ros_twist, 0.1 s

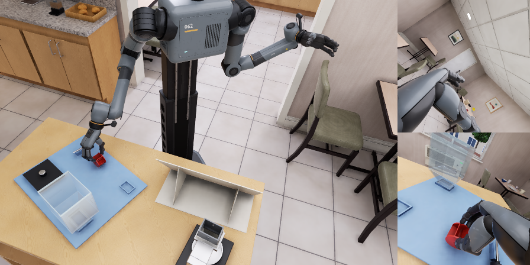R 186 -540 73, 18 9 -98, 43 -90 -1, 34, tips 16 23 123, 26 73 124, 6 73 124, -13 40 61. L 341 484 542, 82 -56 13, -57 -82 1, 96, tips 17 13 122, 29 -106 123, 6 -107 125, -18 -107 121. Base. Camera 1077 -512 1105, -60 34 -73, 43 90 7

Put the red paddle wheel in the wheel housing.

right_twist: {linear: {x: 0.023, y: 0.007, z: 0.115}, angular: {x: 0.00, y: 0.00, z: 0.00}}
right_gripper: {position: 0.019}
right_thumb: {thumb_x: 0.000, thumb_y: 0.000, thumb_z: 0.000}
right_index: {index_x: 0.000, index_y: 0.000, index_z: 0.000}
right_middle: {middle_x: 0.000, middle_y: 0.000, middle_z: 0.000}
right_ring: {ring_x: 0.000, ring_y: 0.005, ring_z: -0.014}
left_twist: {linear: {x: 0.000, y: 0.000, z: 0.000}, angular: {x: 0.00, y: 0.00, z: 0.00}}
left_gripper: {position: 0.096}
left_thumb: {thumb_x: 0.000, thumb_y: 0.000, thumb_z: 0.000}
left_index: {index_x: 0.000, index_y: 0.000, index_z: 0.000}
left_middle: {middle_x: 0.000, middle_y: 0.000, middle_z: 0.000}
left_ring: {ring_x: 0.000, ring_y: 0.000, ring_z: 0.000}
cmd_vel: {linear: {x: 0.000, y: 0.000}, angular: {z: 0.00}}
